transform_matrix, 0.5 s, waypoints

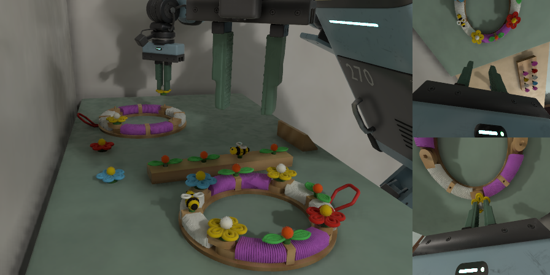R 507 -408 88, 1 -1 -100, 86 -52 2, 12. L 444 305 220, 1 0 -100, -87 49 -1, 36. Base. Camera 533 656 305, -13 -93 -33, -99 14 2
right matrix: 0.518 0.855 0.014 0.507 0.855 -0.518 -0.007 -0.408 0.001 0.015 -1.000 0.088; gripper: 0.012
left matrix: -0.495 -0.869 0.006 0.444 -0.869 0.495 -0.005 0.305 0.001 -0.007 -1.000 0.220; gripper: 0.036
base: 0.000 0.000 0.000

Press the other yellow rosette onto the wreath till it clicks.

right matrix: 0.497 0.868 0.008 0.502 0.868 -0.497 0.002 -0.401 0.005 0.006 -1.000 0.080; gripper: 0.011
left matrix: -0.495 -0.869 0.005 0.444 -0.869 0.495 -0.005 0.304 0.002 -0.006 -1.000 0.220
